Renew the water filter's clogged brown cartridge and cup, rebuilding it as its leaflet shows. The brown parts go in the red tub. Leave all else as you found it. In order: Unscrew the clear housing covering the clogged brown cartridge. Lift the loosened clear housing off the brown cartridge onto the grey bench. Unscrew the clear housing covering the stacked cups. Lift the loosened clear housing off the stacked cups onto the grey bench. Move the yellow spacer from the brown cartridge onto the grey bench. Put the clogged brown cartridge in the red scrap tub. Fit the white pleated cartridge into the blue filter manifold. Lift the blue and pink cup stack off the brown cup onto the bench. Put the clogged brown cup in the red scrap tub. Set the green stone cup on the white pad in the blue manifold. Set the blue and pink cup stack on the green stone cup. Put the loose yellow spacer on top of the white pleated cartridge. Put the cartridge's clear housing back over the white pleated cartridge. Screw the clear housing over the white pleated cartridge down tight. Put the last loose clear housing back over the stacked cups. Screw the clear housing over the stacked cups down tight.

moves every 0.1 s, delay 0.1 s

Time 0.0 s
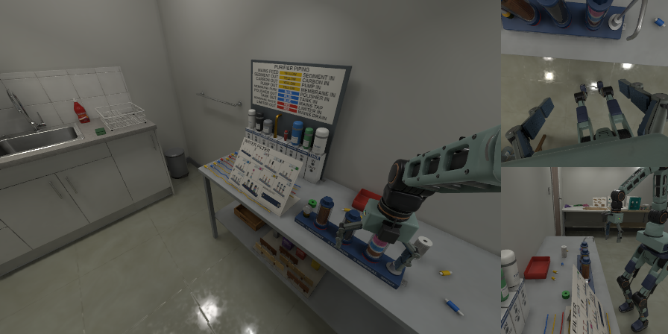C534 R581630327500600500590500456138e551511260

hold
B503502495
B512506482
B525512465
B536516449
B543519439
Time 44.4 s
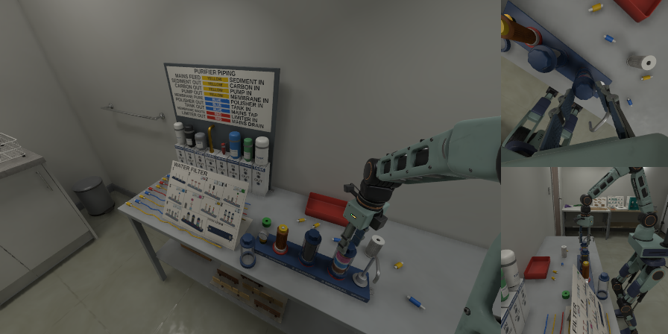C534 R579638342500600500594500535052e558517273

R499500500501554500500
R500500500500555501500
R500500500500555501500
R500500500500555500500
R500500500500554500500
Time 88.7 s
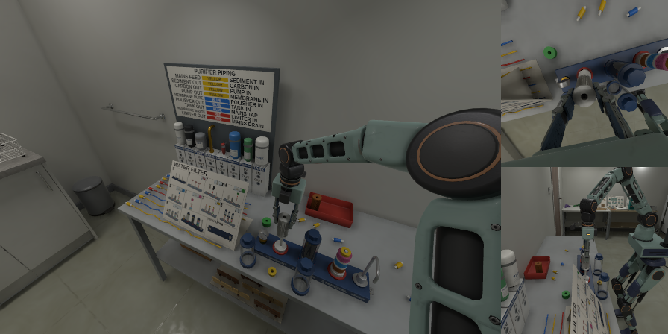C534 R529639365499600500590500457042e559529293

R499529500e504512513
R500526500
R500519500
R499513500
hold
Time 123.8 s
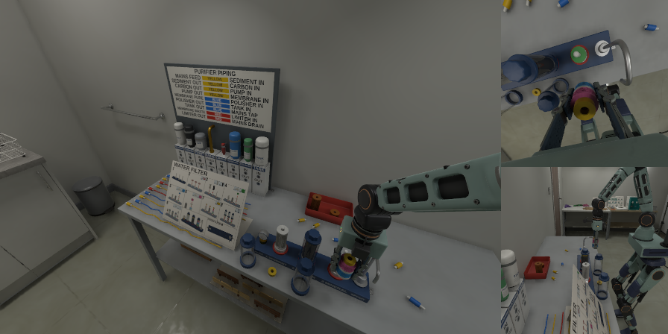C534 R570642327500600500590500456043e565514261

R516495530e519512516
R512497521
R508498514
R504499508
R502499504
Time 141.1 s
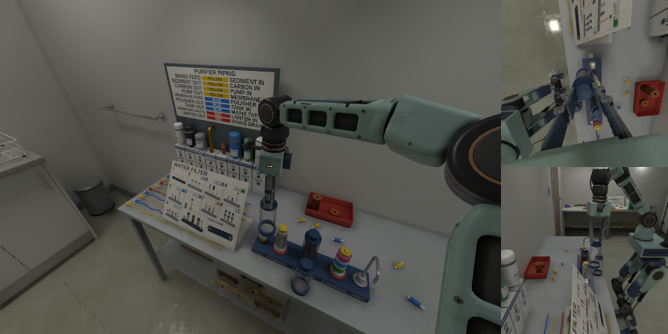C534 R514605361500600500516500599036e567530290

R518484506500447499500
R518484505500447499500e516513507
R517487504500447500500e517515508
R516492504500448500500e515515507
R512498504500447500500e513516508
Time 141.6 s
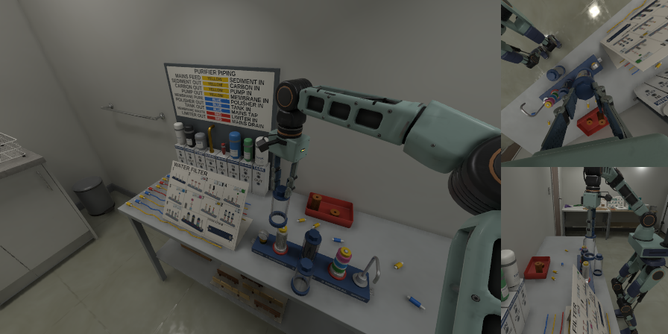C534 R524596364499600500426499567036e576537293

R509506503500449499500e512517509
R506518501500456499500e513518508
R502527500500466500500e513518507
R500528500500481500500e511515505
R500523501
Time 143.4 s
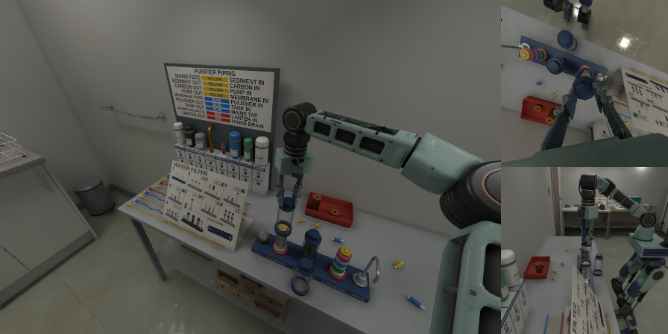C534 R530611366500600500402500482036e586549299

hold
hold
hold
R500508500
R500517500
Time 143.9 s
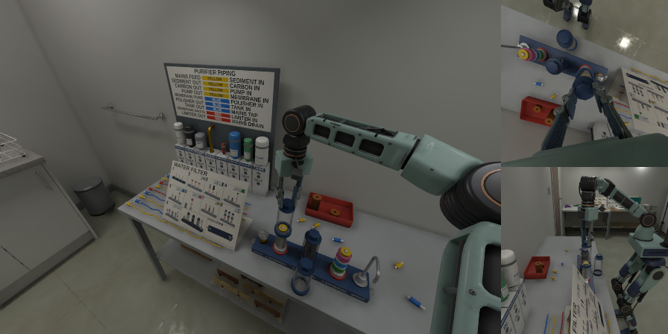C534 R530613366500600500402500482036e586550299

R500522500
R500522500
R500523500
R500523500e506512504
R500523500
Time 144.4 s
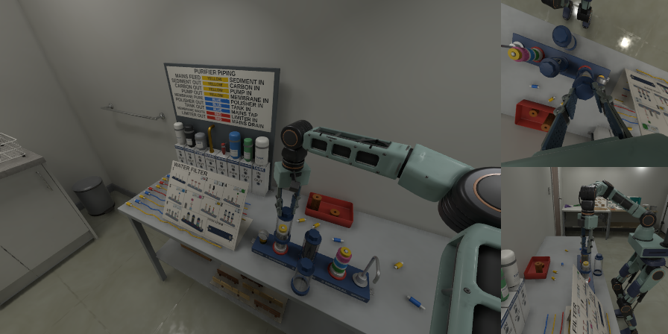C534 R530624366500600500402500483036e588553300

R500522500
R500518500
R500514500
R500510500
R500508500
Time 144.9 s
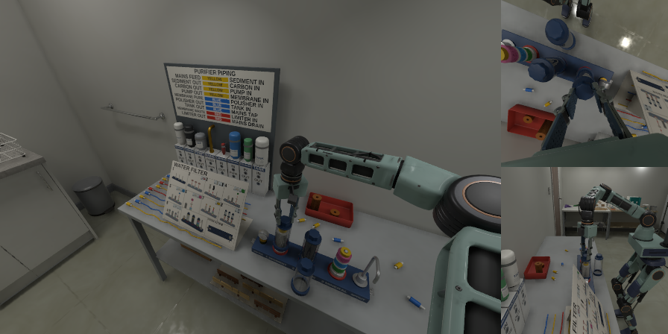C534 R530635366500600500402500483036e590558302

hold
R502503500
hold
hold
R501503500500517500500
R501503500500535500500e497493498
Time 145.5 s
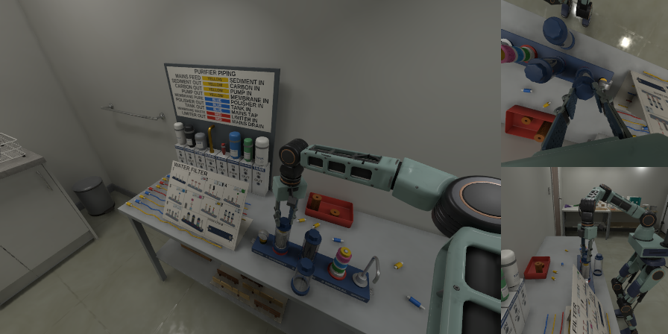C534 R529636366500600500402500482036e590559303

R501503500500546500500
R501503500500553500500
R500503500500556500500e492486495
R500503500500556500500
R500503500500556501500
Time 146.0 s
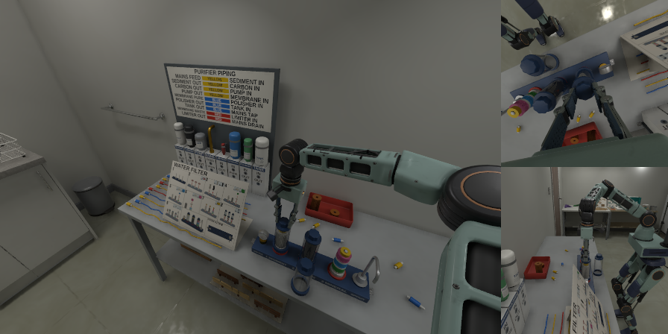C534 R529636366500600500422500562036e586552301

R500502500500556500500e490484495
R500502501500556500500
R500502501500556500500
R499502501500555500500e486485495
R499502501500555500500
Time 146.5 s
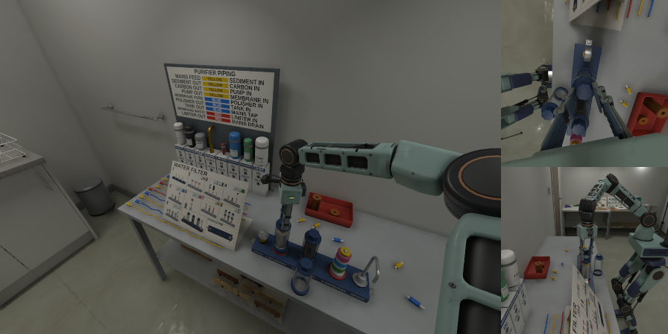C533 R529637366499600500515500599036e580543298

R500502502500556500500
R500501502500556500500e484488497
R500501502500556500500
R500501502500556500500
R500501503500556500500
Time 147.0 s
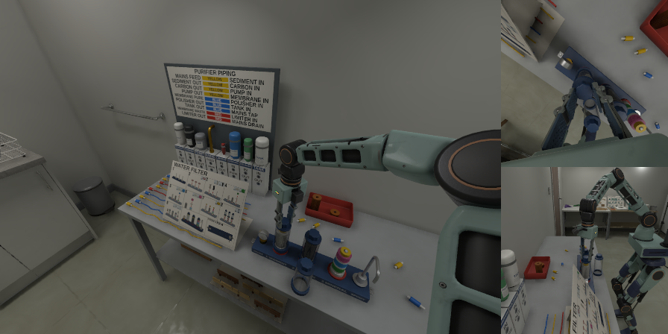C534 R529637366500600500593501538036e571535295

R500501503500556500500e485491497
R501501503501556500500
R501500503501556500500
R501500503501556500500
R501500502501555500500e486494497
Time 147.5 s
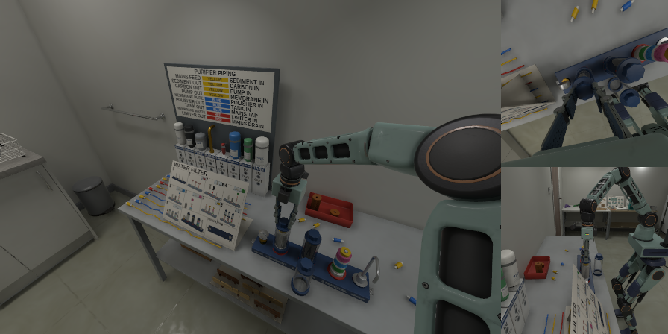C534 R529637366499600499579500439036e562530293

R501500502501556500500
R502500502500556500500
R502500502500556500500
R502499502500556500500
R502499501500556499500
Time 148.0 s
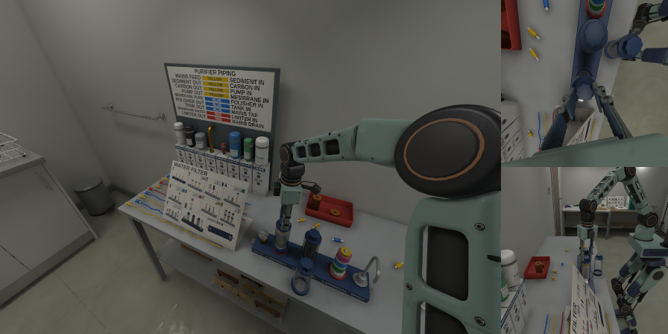C534 R529637366499600500488500401036e554527292

R501499501500556499500e487497499
R501499501500556500500
R501499501500553500500e476497498
R501499500499541500500e461497497
R501499500499528500500e453499496
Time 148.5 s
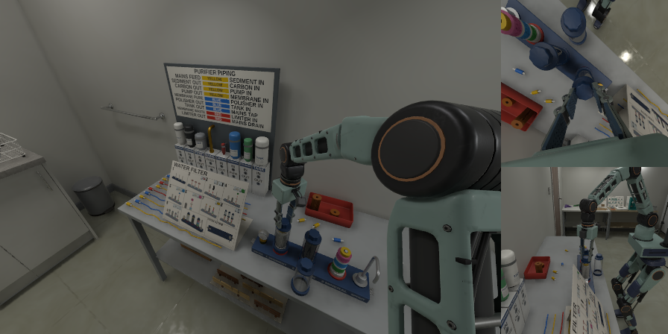C534 R529638366499600500408500460036e544525290

R500499500500523500500e451503497
R500499500500519500500e456505497
R500498500500510499500
R500498500500503499500
hold
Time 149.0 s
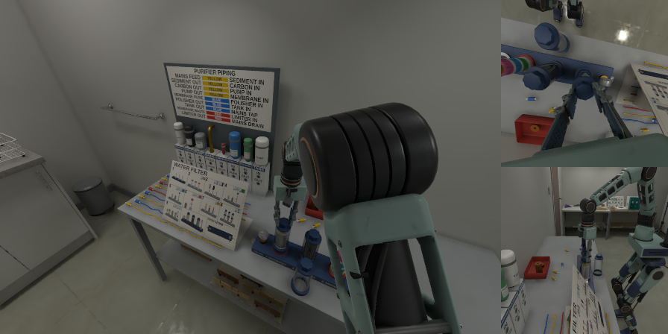C534 R529638366499600500400499499036e523526289

hold
R500499500500500500500
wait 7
R500500500500500500515
hold
hold
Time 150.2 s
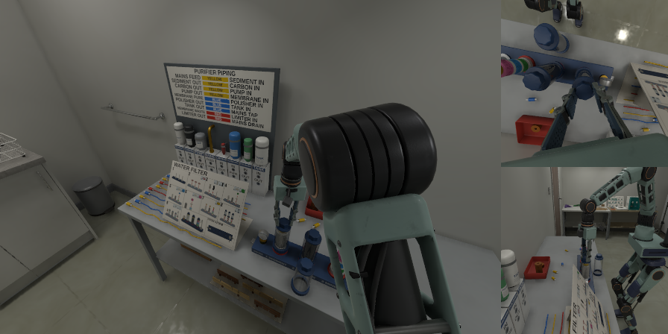C534 R529638366499600500400499500040e523526289

hold
R500500500500499500500
R500498500500486499500
R500496500500469499500
R500496500500456500500
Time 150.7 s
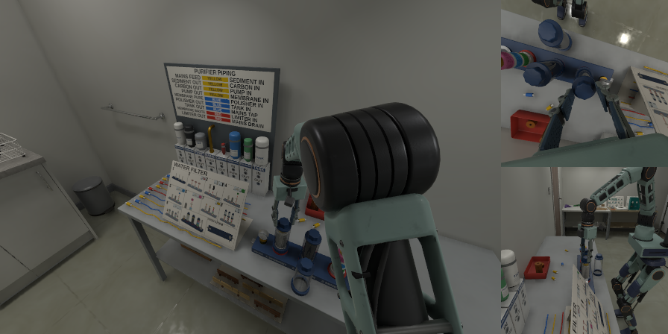C534 R529637366500600500401500485052e524526289

R501498500500449500500
R501500500500446500500
R500500500500445500500
R500500500500445500500
R500500500500445500500
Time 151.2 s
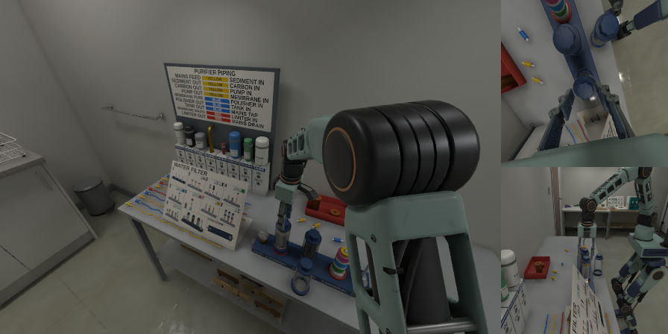C534 R529636366500600500458500409052e530524289

R500500500500445500500
R500500500500446500500
R500500500500446500500
R500501500500445500500
R500501500500445500500
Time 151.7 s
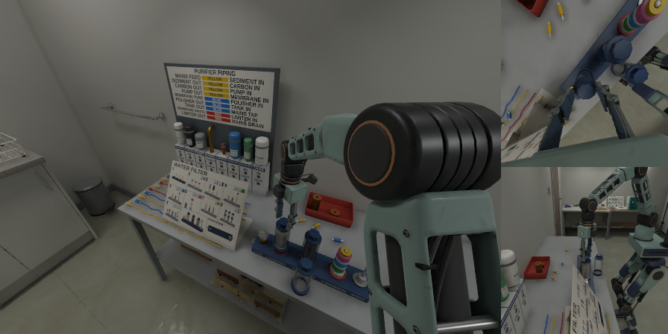C534 R529636366500600500558500418052e537524289

R501500500500446500500
R501500500500446500500
R500500499500445500500
R500500500500445500500
R500500500500445500500
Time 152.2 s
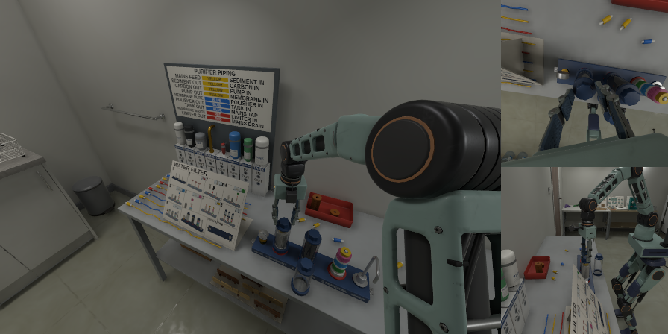C534 R529636366499600500600501509052e544525290

R500500500500446500500
R500500500500445500500
R500500500500445500500
R500501500500446500500
R500500500500445500500
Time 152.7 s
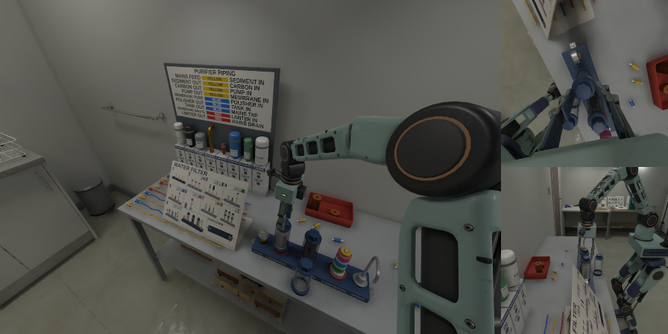C534 R529636366499600500543501590052e551526291

R500500500500445500500
R500500500501445500500
R500501500501445500500
R500501499500446500500
R500500500500446499500e518509505
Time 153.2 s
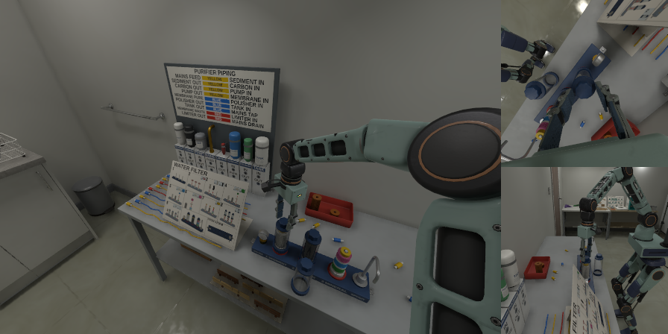C534 R529636366499600500444499583052e559528292

R500500501500445500500
R500501500500446500500
R500502500500450500500
R500503499500457500500
R500503500500473500500
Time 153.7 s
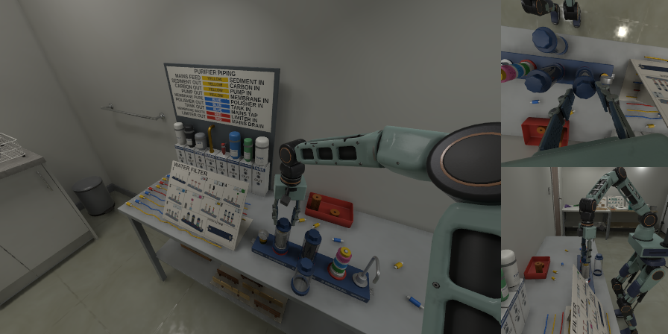C534 R529637366500600500400500498052e569534294

R500501500500490500500
hold
R500500500
R500500500500500500474
hold
hold
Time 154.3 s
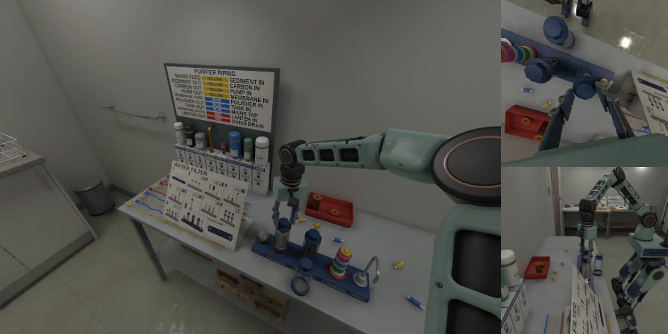C534 R529637366500600500402500482051e571535295

hold
hold
hold
R501500500500501500500
R501500500500514500500
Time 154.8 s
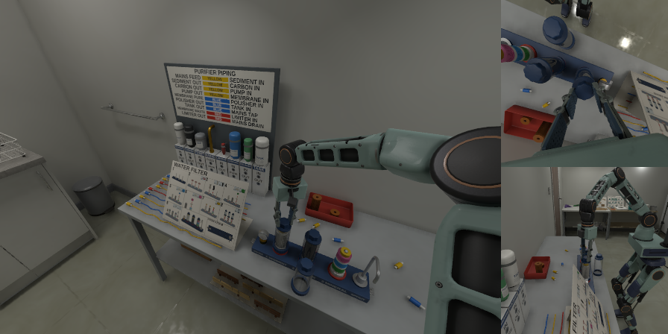C534 R529637366499600500402499482037e571535295

R501500500500531500500
R501500500500545500500
R501500500500552500500
R500500500500554500500
R500500501500555500500
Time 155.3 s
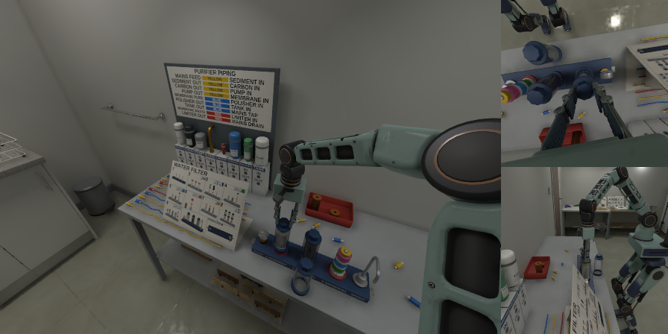C534 R529637366500600500409500542037e565532294

R500500501500554500500
R500500501500554500500
R500500501500554500500
R499500501500555500500
R499500501500555500500
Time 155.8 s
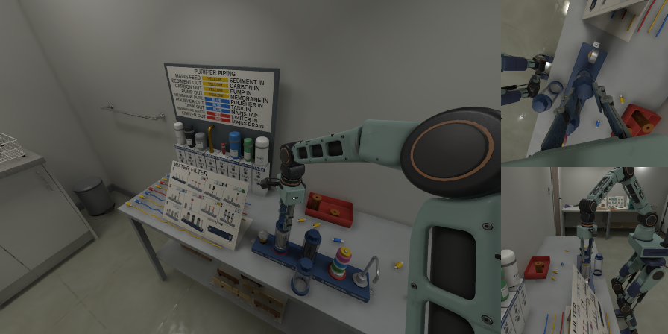C534 R529638366499600500490500599037e556528292

R499500502500555500500
R499500502500555500500
R499500502500555500500
R500500502500555500500
R500500503500555500500
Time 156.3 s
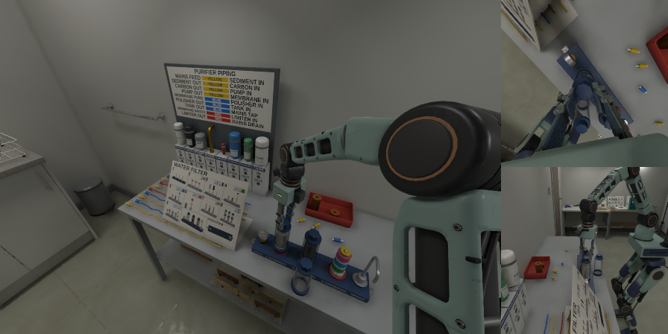C534 R529638366500600500581500558037e548525291

R500500503500554501500
R500500503500554501500
R500500503501555501500
R500499503501555500500
R501499503501555500500
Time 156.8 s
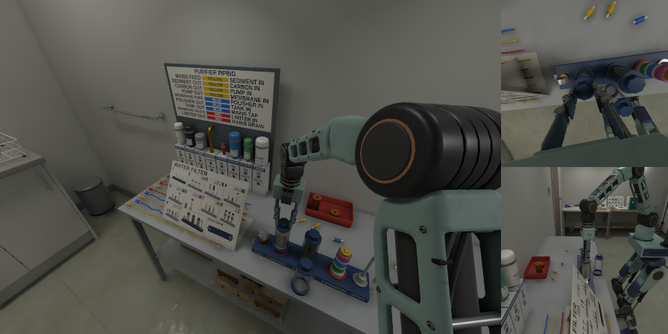C534 R529638365500600499591500460037e541525290

R501499503501555500500
R501499502501554500500
R501499502501554500500
R501499502501555500500
R501499502501556500500
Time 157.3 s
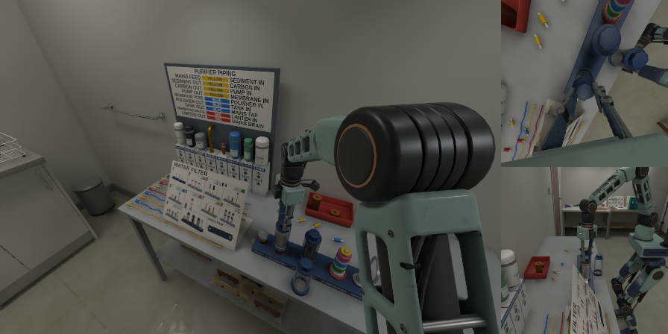C534 R529638366499600499512499401037e534525290

R501499502500555500500
R501499501500554500500
R501499501500555500500
R501499501500555500500
R501499501500550500500
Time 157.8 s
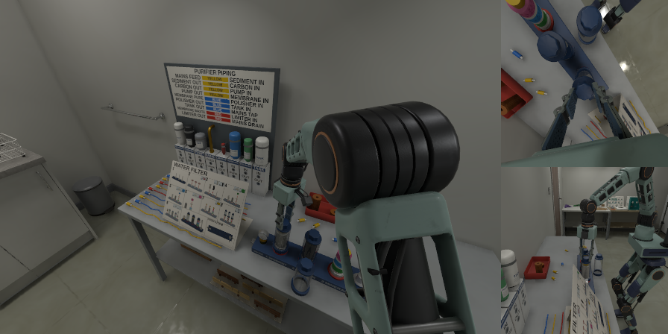C534 R529638366499600500420499440037e527525289

R500499501499543500500
R500499501500528500500e487504500
R500499501500511500500
hold
hold
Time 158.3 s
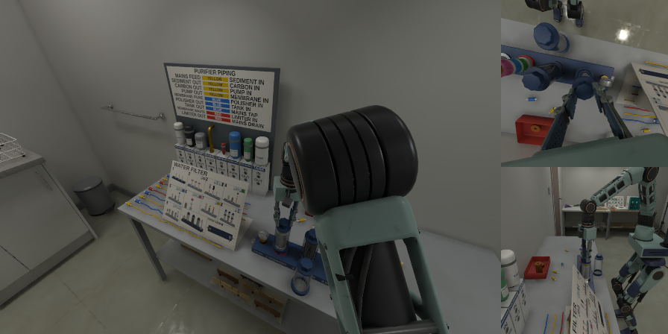C534 R529638366500600500400500500037e520527289

R500499500500500500515
hold
R500500500500499500500
hold
R500500500500493500500
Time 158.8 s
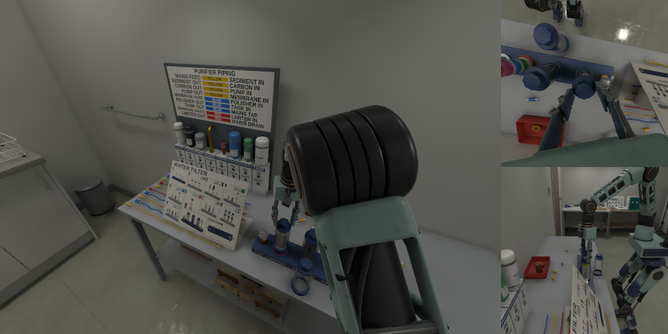C534 R529638366499600500400499500052e520527289

R500498499500478500500
R500497499500462500500
R500498500500451500500
R500499501500447500500
R500500500500446500500
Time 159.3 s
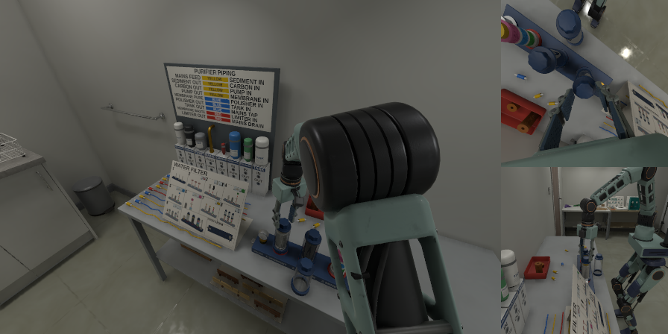C534 R529637366499600500413499450052e524525289

R500500500500445500500
R500500500500445500500
R500500500500445500500
R500500500501445500500
R500500500501445500500
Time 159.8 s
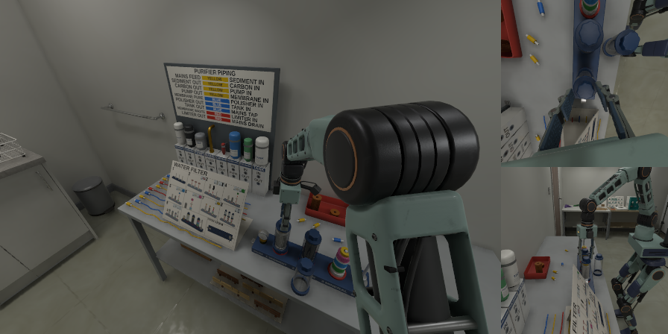C534 R529637366500600500498500400052e531525289

R500500499500446500500
R500500500500446499500
R500500500500445499500
R500500500500446500500
R501500500500446500500
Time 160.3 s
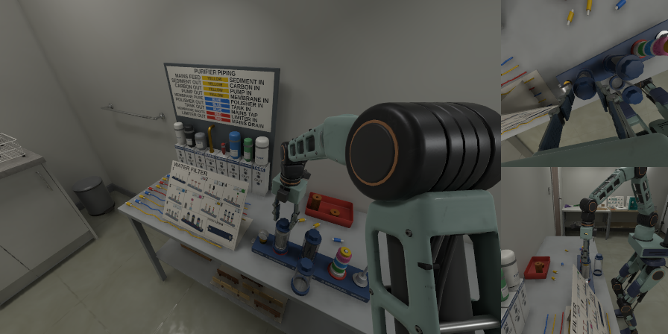C534 R529637366500600500586500449052e538524289

R501500500500445500500
R500500500500445500500
R500500500500446500500
R500500500500445499500
R500500500500445499500
